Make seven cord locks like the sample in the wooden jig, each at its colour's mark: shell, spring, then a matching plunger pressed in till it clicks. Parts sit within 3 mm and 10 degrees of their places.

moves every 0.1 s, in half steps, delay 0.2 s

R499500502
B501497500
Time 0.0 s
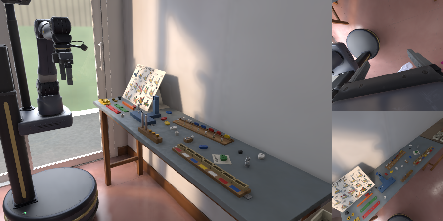C518 R394558523500600500554500416110e346505592

B504490500
B509479500
B514469500
B518460500
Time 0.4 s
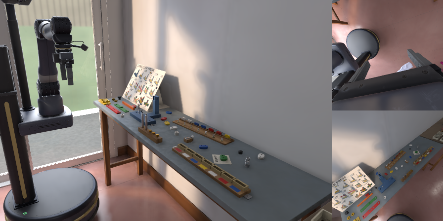C518 R396558522501600500554499416110e348505591

B521453500
R503500499 B523447501
B524443501
B525441500
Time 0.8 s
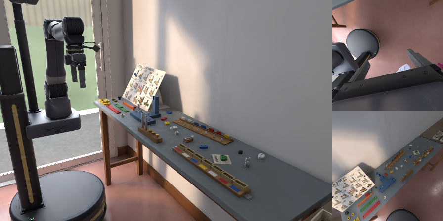C518 R413558510500600500554499416110e363505581

B527439500
B526440500
B524444500
B522448500
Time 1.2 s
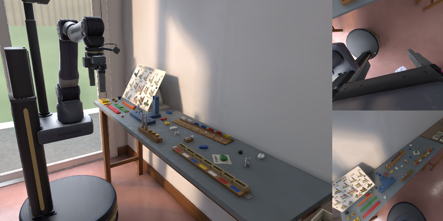C518 R437558495500600500554500416110e387505566

B520455501
B517463501
B513472500
B508481500
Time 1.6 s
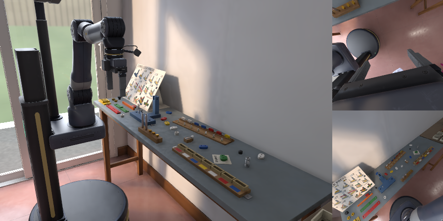C518 R457558481500600500554500416110e407505552

B503491500
hold
hold
hold
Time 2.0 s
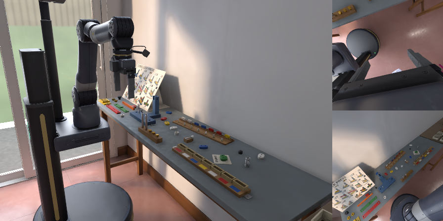C518 R463558477500600500554500416110e415505547

hold
R524516514501500498460
R551534527503500495460
R573550538505500494460
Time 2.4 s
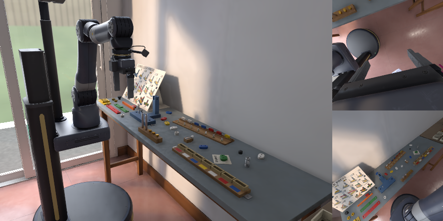C518 R464558478501600500554500416110e415505547

R582562542506500492463
R585570544508500488500
R582572542506500487500
R580574542506500487500
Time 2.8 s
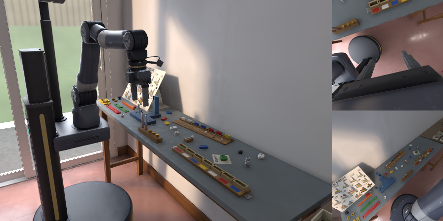C518 R480571486506600504554500416074e420507547

R580576542508500488500
R580576542509500487500
R582576542509500487500
R580574542506500487500
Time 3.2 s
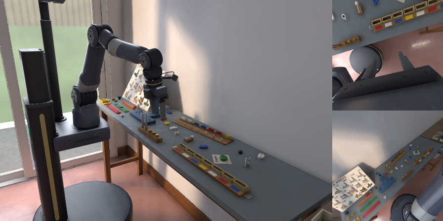C518 R498587495514598510555500416060e428511545

R581572540506500487500
R577566538507500490500
R571558537506500492500
R557542530504500493500
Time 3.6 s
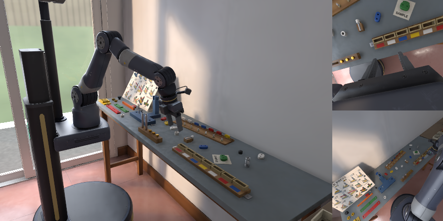C518 R516604503523596515555500416060e439517543

R539528521
R520512510
R504502502501500498500
R497498501
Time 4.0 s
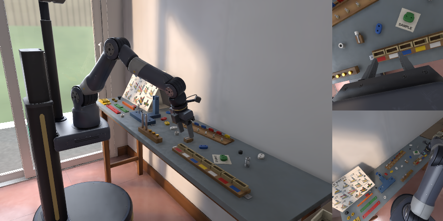C518 R527612509526595518555500416060e447524542

hold
hold
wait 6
R497498501
hold
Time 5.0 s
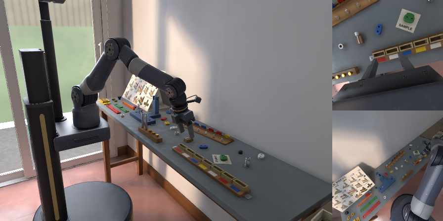C518 R527612509527595518555500416060e447524542

hold
hold
R499498502
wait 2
R495504533501488498500
R488508570502472496500
R484512599503452495500
R480516613504438496500
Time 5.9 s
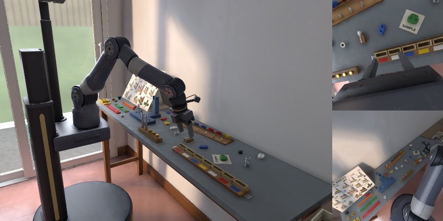C518 R526613514526594520560500420060e447523543

R479520619506430496500
R481520615506428496500
R481522615508424497500
R482522614510424498500
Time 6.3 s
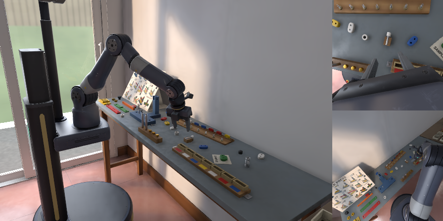C518 R523617538517593533590500456060e448520550

R481522615509426500500
R481524615509428500500
R482522609506436501500
R483522598506448501500
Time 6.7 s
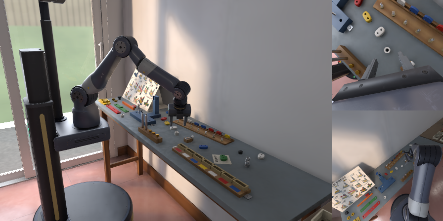C518 R519622563495590542599500512060e454523558

R485516580506464501500
R490510553504478502500
R493504528502490501500
hold
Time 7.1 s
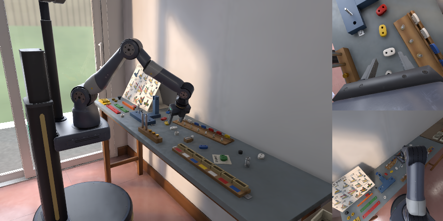C518 R516627583479589542589499545060e460526568

hold
R501498498500500500500
hold
hold
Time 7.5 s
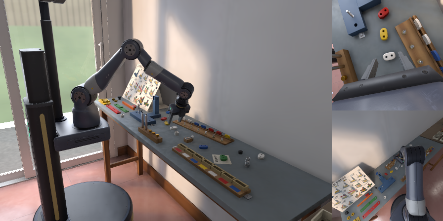C518 R515627585478588541588500548060e460527570

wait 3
R496496503483500489500
R495494506463500480500
R493492510447500472500
R494494508438500467500
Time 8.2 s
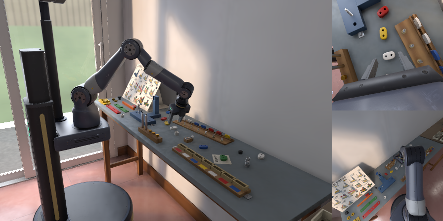C518 R515627585480591537588500548060e459525571

R496492509437500465500
R496494507439500465500
R497494505443500470500
R497496505451500473500
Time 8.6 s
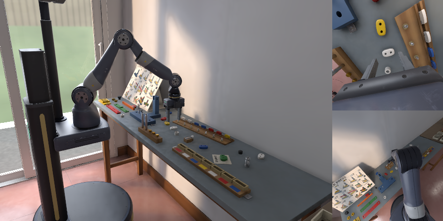C518 R514626587503600495588500547060e448515584

R499504502467500481500
R498512499485500490500
R499510497
R499502497498500499500
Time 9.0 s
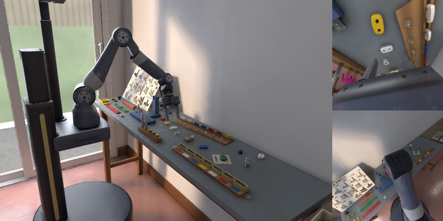C518 R514626589521590461588500548060e445514594

hold
hold
hold
hold
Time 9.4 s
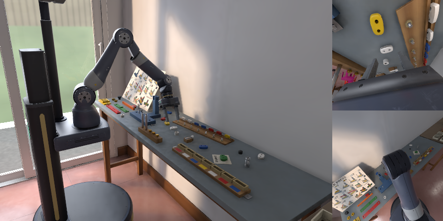C518 R514627588523588459588499548060e445515595

R499500497
hold
R499500497
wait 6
R498524499
R498546499
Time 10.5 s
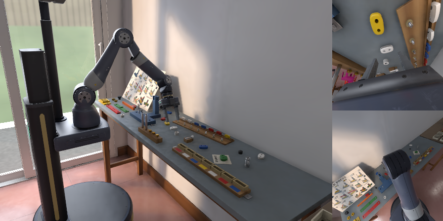C518 R514627588523588459588499548060e445515595

R498544499
R500528500
R500518500
R500510500
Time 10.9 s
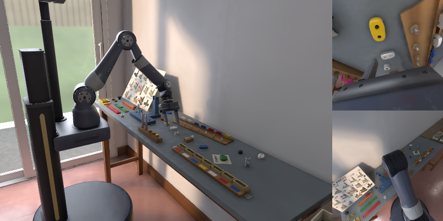C518 R514634588523588459588500548060e449518596

hold
hold
R499500497500500500480
hold
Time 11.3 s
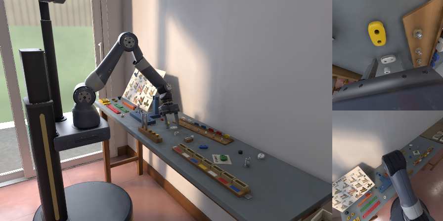C518 R514637588523588459588499548060e451520597

hold
hold
hold
hold
hold
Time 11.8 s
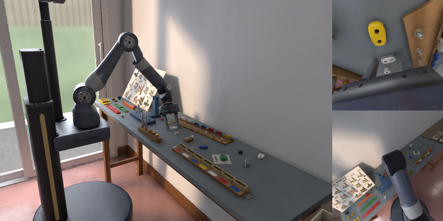C518 R514637588523588459588499548052e451520596

hold
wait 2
R498482499
R500466496504504502500
R503464475520522510500
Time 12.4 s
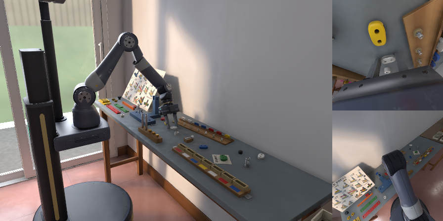C518 R514637588523588459588500548042e451520596

R510470452537540516500
R517476426548548515500
R520480410552550512500
R523484400555550507500
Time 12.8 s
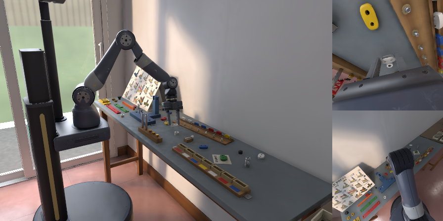C518 R516630581508596473596500529042e449517589

R523486395555548502500
R523486389553550497500
R523486389553550493500
R523486389552550485500
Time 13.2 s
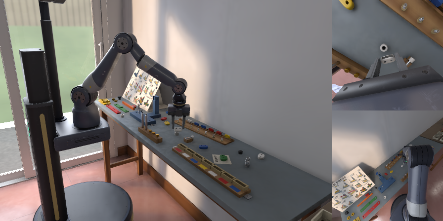C518 R521627558502599513600500492042e453519568

R525488390549550482500
R524488392549550477500
R523490395547550472500
R520490401543550468500
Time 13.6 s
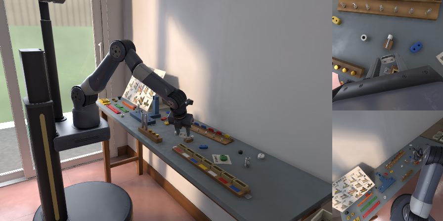C518 R526624533523586545589500455042e452526546

R520492410539550466500
R516494427536548464500
R511498450528540467500
R505510476514524480500
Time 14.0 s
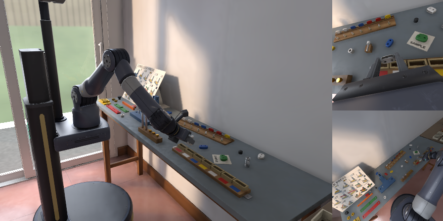C518 R531622512560559553566500425042e448535528

R500520496
R501514503501502498500
hold
hold
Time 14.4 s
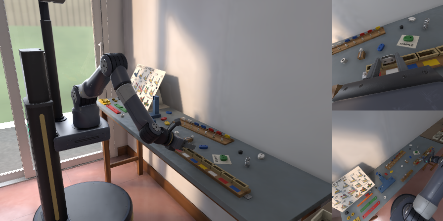C518 R532625507574546549555500416042e446539522

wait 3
R498498504
R499498506
hold
hold
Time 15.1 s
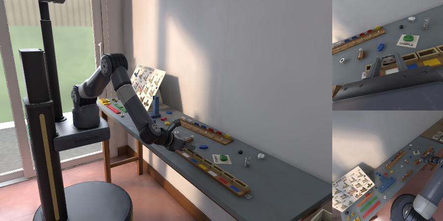C518 R532625507575546548554500416042e447539522

hold
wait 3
R499508502
R499516502
R500516500498498499500
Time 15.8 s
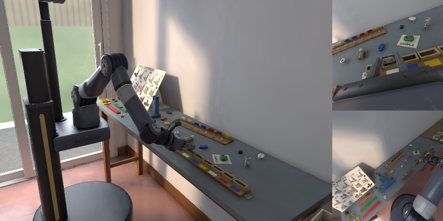C518 R532625508575545548554500416042e447539523

R500510500
R499508502
R499506502500500500506
hold
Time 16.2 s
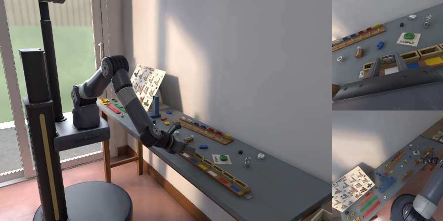C518 R532628508574546549555499417042e448541522

hold
hold
hold
hold
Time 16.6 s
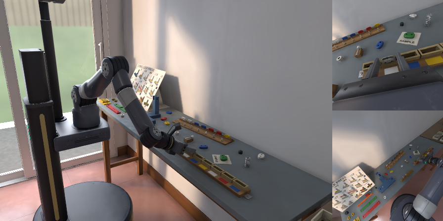C518 R532629508574546549555499417048e448542521

R497482501
R498466508
R497460543495494506500
R495464582491486513512
R493474608488484514500
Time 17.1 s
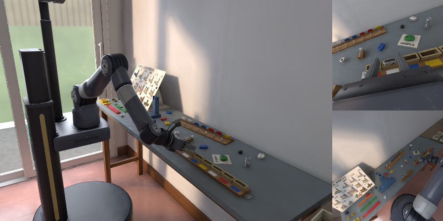C518 R532625509574546549556499417048e447540523

R494488617489486513500
R492494621490486511500
R491494623490486511500
R491496623492488512500
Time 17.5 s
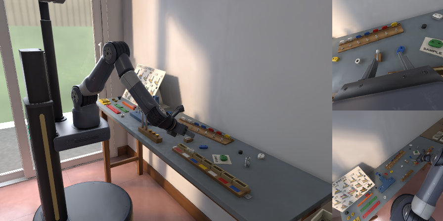C518 R531620533563557552564499423060e447528536

R491498623493488510500
R492500621491488509500
R494500622491490509500
R493500623492490507500
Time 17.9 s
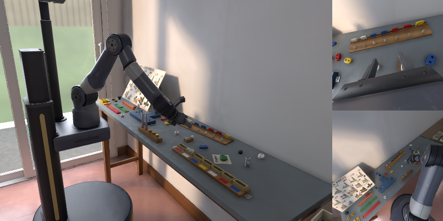C518 R529620560553565554571499430060e447520551

R492502621492490507500
R492502621492490507500
R490504620492490507500
R493504619492490507500
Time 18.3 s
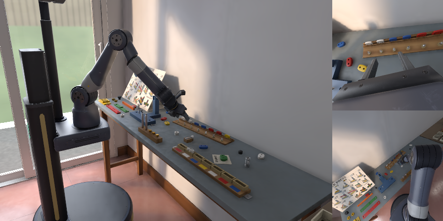C518 R528621587545572553576499435060e447516565

R493506619493490505500
R492508612494492504500
R493508601494494504500
R494506580496494504500
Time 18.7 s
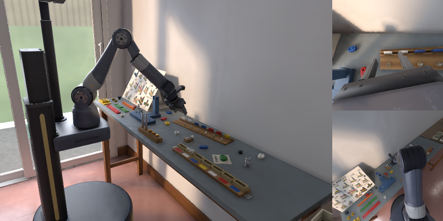C518 R526622613538577551581499441060e448515579

R495504555
R497502528
R498500508500500500500
hold
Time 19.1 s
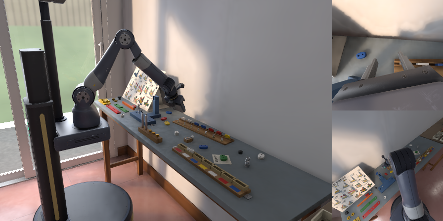C518 R525624629534579550583500444060e448516588

hold
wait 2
R499498497
R500498496
hold
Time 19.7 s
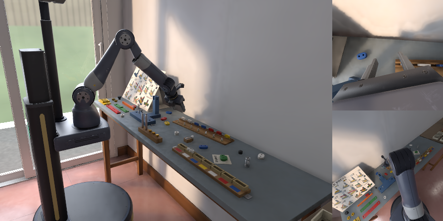C518 R525624629534580550582500443060e448516589

hold
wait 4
R481494524498490513500
R463490553493480528500
R450492569481476539500
